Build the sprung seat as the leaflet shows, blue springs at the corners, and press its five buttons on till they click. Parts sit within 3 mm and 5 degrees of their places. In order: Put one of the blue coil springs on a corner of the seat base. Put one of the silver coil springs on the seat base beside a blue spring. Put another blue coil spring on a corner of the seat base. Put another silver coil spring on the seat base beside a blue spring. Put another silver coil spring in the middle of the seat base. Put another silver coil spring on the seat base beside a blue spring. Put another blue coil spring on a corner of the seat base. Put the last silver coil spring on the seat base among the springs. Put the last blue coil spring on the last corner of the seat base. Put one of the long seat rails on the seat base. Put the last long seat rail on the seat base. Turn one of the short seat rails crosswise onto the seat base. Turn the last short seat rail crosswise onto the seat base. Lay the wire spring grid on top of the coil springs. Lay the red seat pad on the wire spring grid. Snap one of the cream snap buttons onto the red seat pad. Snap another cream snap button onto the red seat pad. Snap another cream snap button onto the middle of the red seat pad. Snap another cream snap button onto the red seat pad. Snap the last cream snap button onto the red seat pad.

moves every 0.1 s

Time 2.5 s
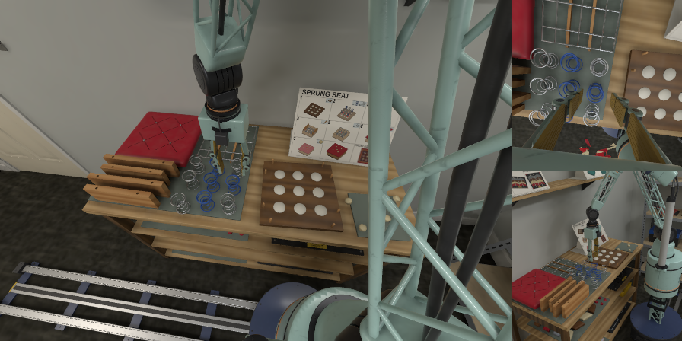C552 R477636358500600500599500486071e512455301 E507553

R506500501 B500503503
R508500501 B500504503
R509500501500501500500 B500505504
R509500501 B500506505
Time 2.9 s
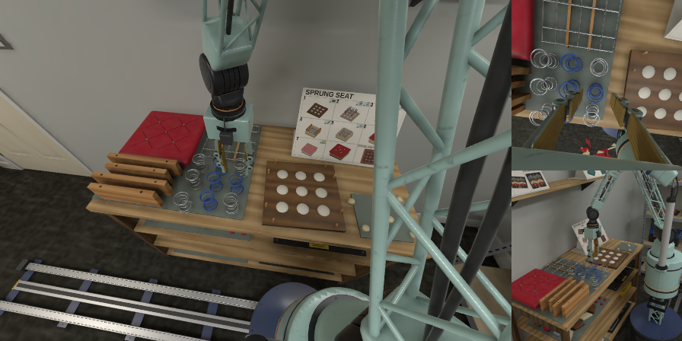C552 R480636359499600500599501484071e514454301 E507553

R510500501500501499500 B500506505
R511500501 B500507505
R513500502500501500500 B500508506
R514500502500501500500 B500508506
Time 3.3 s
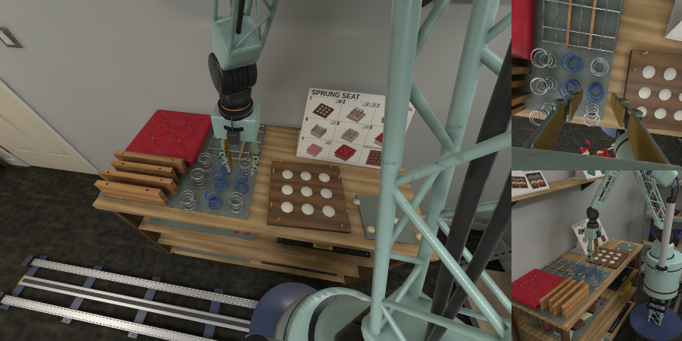C552 R486636359499600500599501483071e517454301 E507553

R515500502500502499500 B501508507
R515500502 B501509507
R516501502500502500500 B500510507
R517500500 B500511508
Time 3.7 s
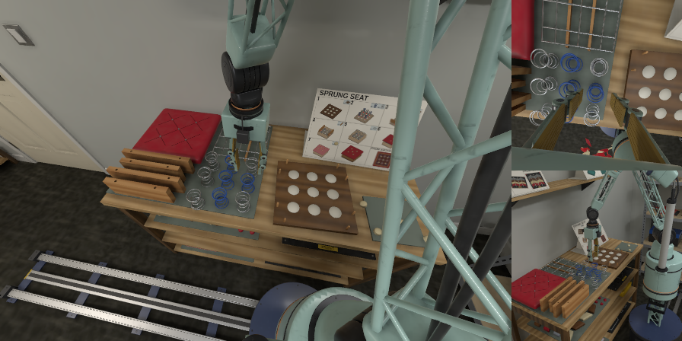C552 R492636360499600500598501480071e520453302 E507553

R519500501500501499500 B501511509
R519500502500502499500 B501511509
R520500502500502499500 B500512509
R521499500500502499500 B500512509
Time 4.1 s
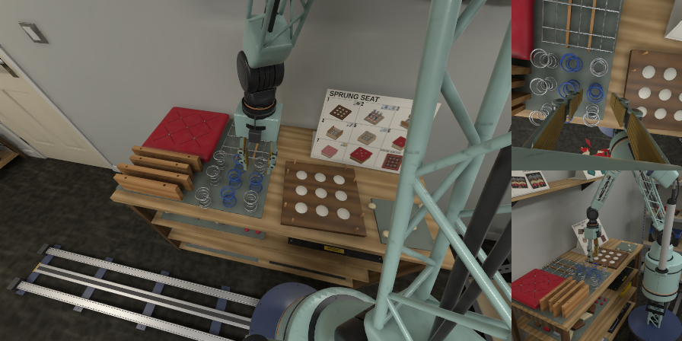C552 R501636361499600500598501478071e525452302 E507553

R521500500500502499500 B501513510
R523500501500502499500 B502513510
R522500500500502499500 B502514511
R523500500500502499500 B501514511
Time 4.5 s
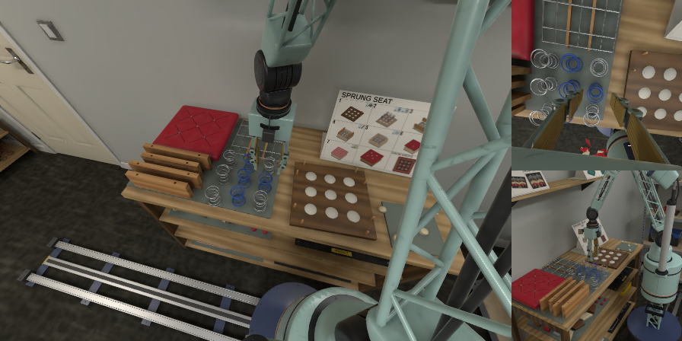C552 R510636360499600500597501475071e530451301 E507553

R524500499500502499500 B501514511
R525500499500503499500 B502515512
R525500499500503499500 B502515512
R525500499500502499500 B502515512
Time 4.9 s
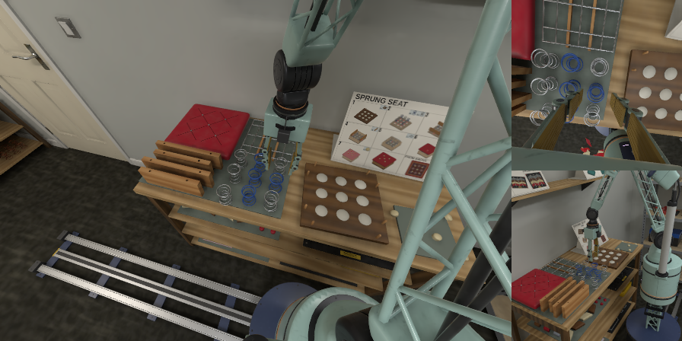C552 R521636360499600500596501472071e536450301 E507553

R527500498500502499500 B502515512
R527500498500503499500 B502516513
R526500497500503499500 B503517513
R527500497500503499500 B503517513
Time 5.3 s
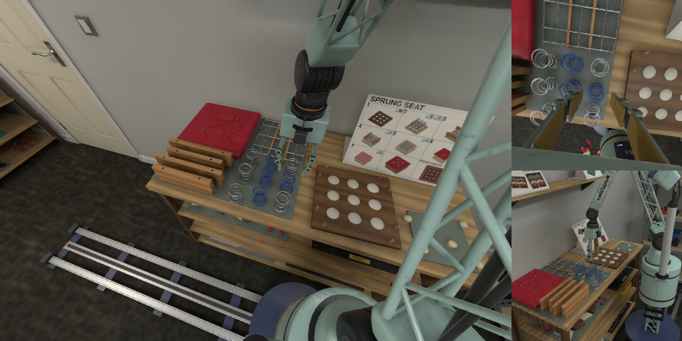C552 R533636359499600500595501468071e542450300 E507553

R528500496500503498500 B503516513
R528499495500503498500 B503516513
R528501496 B503517514
R527500494499502499500 B504517514
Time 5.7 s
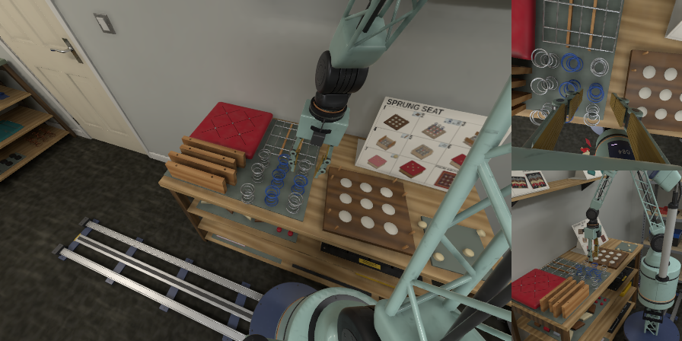C552 R545636357499600500594501465071e548449299 E507553

R528500495500503499500 B504517514
R528500494500503499500 B503517513
R527500492500503498500 B504516514
R528500493499503498500 B505516514
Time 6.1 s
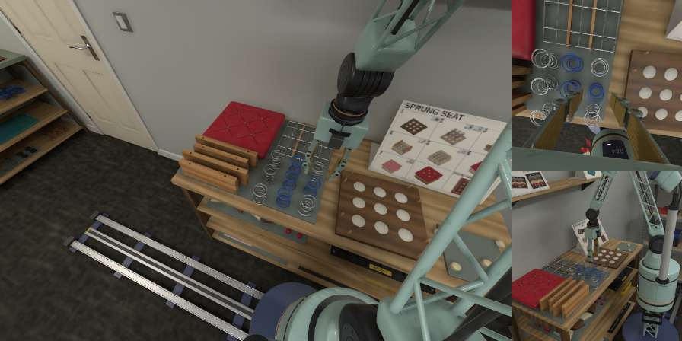C552 R556637354499600501592501460071e554448297 E507553

R528500493499503499500 B504517514
R527499492500503499500 B504517514
R527500492500503498500 B505516514
R527500492500503498500 B505516514
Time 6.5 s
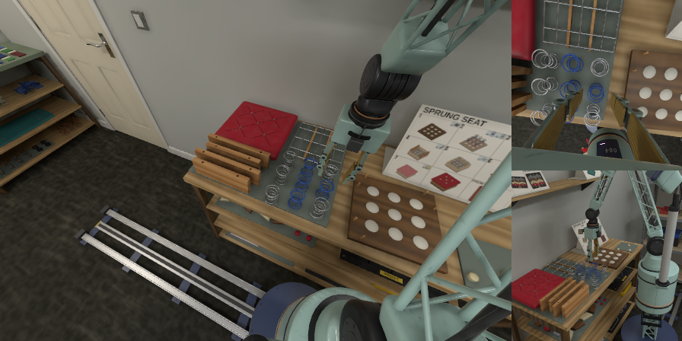C552 R568636350499600501590501456071e560447295 E507553

R526500491 B505516513
R526500490499502499500 B505516513
R526501490499503499500 B505516514
R525501489499503498500 B506516514
